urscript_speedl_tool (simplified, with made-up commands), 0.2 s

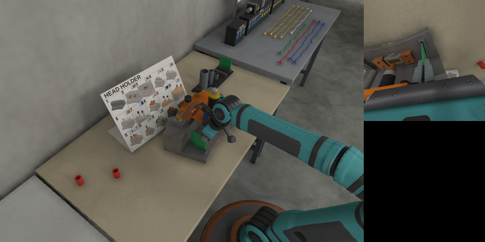R 101 819 694, -28 94 21, -59 0 -81, 4. Base. Camera 949, 0 72 70, 100 -1 0

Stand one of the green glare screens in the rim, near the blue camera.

speedl(in_tool([0.014, 0.001, 0.043, 0.00, 0.00, 0.00]), a=5)
rq_move(254)
set_base([0.000, 0.000, 0.00])
